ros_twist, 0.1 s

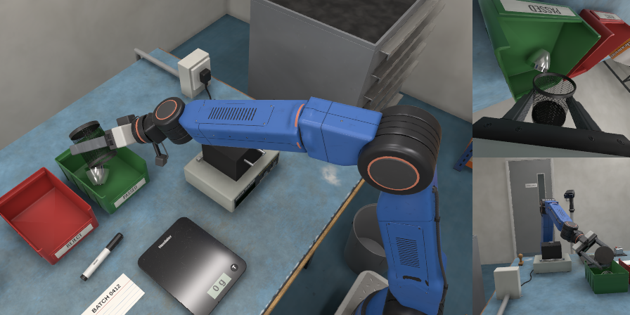R 1142 222 126, 75 51 -42, -21 79 58, 78. Camera 436 483 893, 39 -48 -78, -78 -63 0

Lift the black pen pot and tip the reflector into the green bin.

twist: {linear: {x: 0.000, y: 0.000, z: 0.000}, angular: {x: 0.00, y: 0.00, z: 0.00}}
gripper: {position: 0.069}
